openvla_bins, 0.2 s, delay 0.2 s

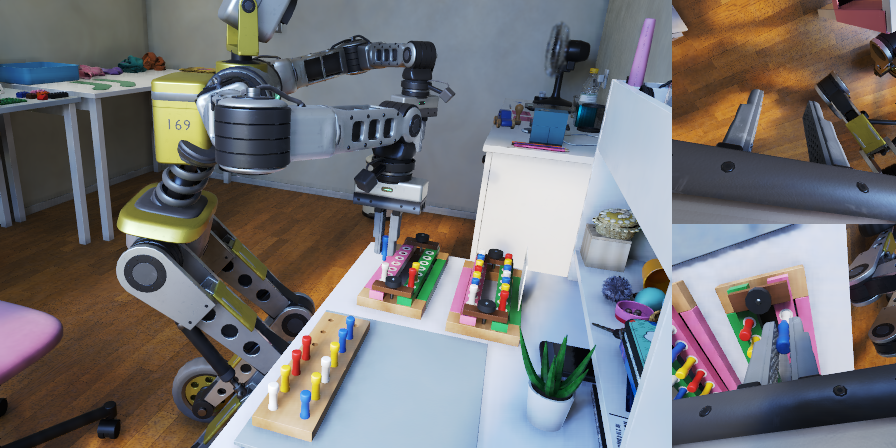R 83 38 902, -6 94 35, -93 -17 32, 11. L 176 -183 1277, -6 93 35, -81 16 -56, 39. Base. Camera 448, 5 -94 -35

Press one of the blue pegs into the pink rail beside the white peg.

129 137 136 128 128 128 1 128 128 128 128 128 128 91 128 128 128
